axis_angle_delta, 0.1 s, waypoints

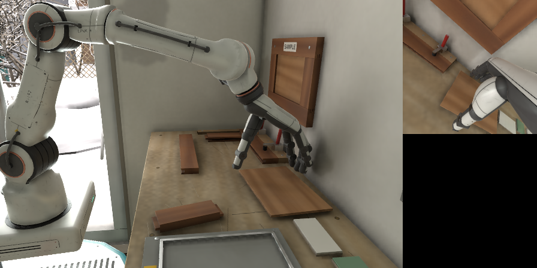R 691 -161 53, -7 0 -100, 100 -2 -7, 136, tips 21 -15 175, 30 148 177, 6 149 178, -18 149 173, -40 147 146. Camera 383 -781 356, 19 93 -32, 98 -20 0

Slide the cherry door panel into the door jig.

position: 1.4 0.0 -2.5; rotation: 0.07 0.06 1.00 0.5; thumb: 0.0 0.0 0.0; index: 0.0 0.0 0.0; middle: 0.0 0.0 0.0; ring: 0.0 0.0 0.0; little: 0.0 0.0 0.0
